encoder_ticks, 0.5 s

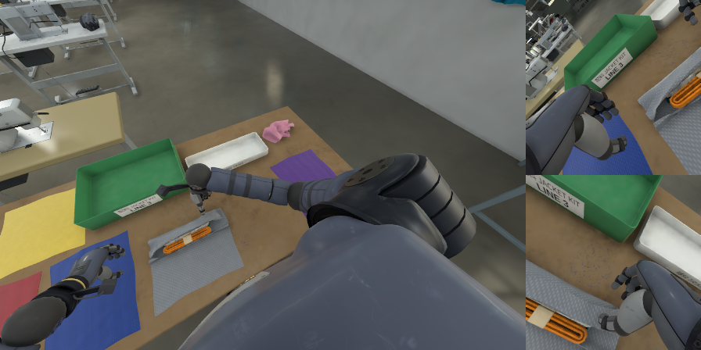R joints 25 15 -44 99 20 -90 60, 471 -39 71, -32 24 -92, 92 -16 -36, 29, tips 15 17 124, 15 78 125, 6 44 73, -10 40 65, -21 39 59. L joints 21 66 -54 120 24 -43 46, 448 246 98, 8 -3 -100, -94 34 -9, 36, tips 15 -21 124, 21 -72 125, 4 -72 125, -12 -73 121, -27 -75 109. Torso joints 800. Base. Head -40 56. Camera 105 -45 700, 43 -36 -83, -64 -77 0
2332,2219,1551,3178,2273,1020,2736,29,15,17,124,15,78,125,6,44,73,-10,40,65,-21,39,59,2287,2797,1429,3415,2324,1560,2569,36,15,-21,124,21,-72,125,4,-72,125,-12,-73,121,-27,-75,109,800,0,0,2048,1595,2684

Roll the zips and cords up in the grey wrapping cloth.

2308,2219,1542,3166,2260,1045,2741,34,15,13,124,15,80,125,6,44,74,-10,40,66,-21,39,60,2287,2797,1429,3415,2325,1560,2569,36,15,-21,124,21,-72,125,4,-73,125,-12,-73,121,-27,-75,109,800,0,0,2048,1595,2684
